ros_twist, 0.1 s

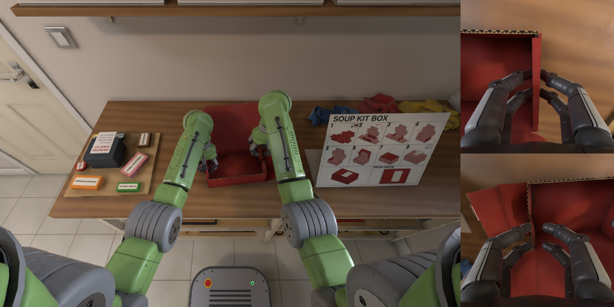R 557 -120 126, 13 2 -99, -10 100 0, 16, tips 19 -16 147, 18 16 146, -18 16 146, -18 -16 147. L 525 98 49, 0 0 -100, -12 99 0, 3, tips 18 8 146, 18 -11 146, -18 -11 146, -18 8 146. Base. Head 0 55. Camera 106 0 747, 57 0 -82, 0 -100 0

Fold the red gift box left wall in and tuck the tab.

right_twist: {linear: {x: 0.000, y: 0.000, z: 0.000}, angular: {x: 0.00, y: 0.00, z: 0.00}}
right_gripper: {position: 0.016}
right_thumb: {thumb_x: 0.000, thumb_y: 0.000, thumb_z: 0.000}
right_index: {index_x: 0.000, index_y: 0.000, index_z: 0.000}
right_middle: {middle_x: 0.000, middle_y: 0.000, middle_z: 0.000}
right_ring: {ring_x: 0.000, ring_y: 0.000, ring_z: 0.000}
left_twist: {linear: {x: 0.006, y: 0.000, z: 0.006}, angular: {x: 0.00, y: 0.00, z: 0.00}}
left_gripper: {position: 0.000}
left_thumb: {thumb_x: 0.000, thumb_y: 0.000, thumb_z: 0.000}
left_index: {index_x: 0.000, index_y: 0.000, index_z: 0.000}
left_middle: {middle_x: 0.000, middle_y: 0.000, middle_z: 0.000}
left_ring: {ring_x: 0.000, ring_y: 0.000, ring_z: 0.000}
cmd_vel: {linear: {x: 0.000, y: 0.000}, angular: {z: 0.00}}
head: {pan: 0.00, tilt: 0.00}
